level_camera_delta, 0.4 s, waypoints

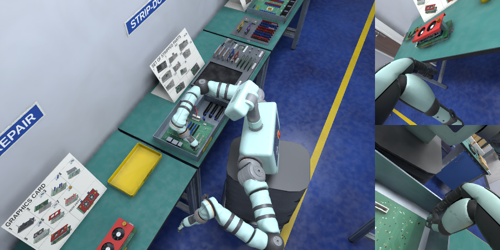R -50 1452 904, 1 100 1, 74 0 -68, 2, tips 12 29 104, 13 49 105, 6 38 53. L -72 1399 453, 0 100 0, 96 0 29, 81, tips 13 10 103, 18 -89 104, 3 -90 105. Base. Camera 1511, -5 80 59, 100 6 0

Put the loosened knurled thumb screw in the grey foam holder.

R500472508500556501499t502511496i502489496m500500500 L500500500 B500500500
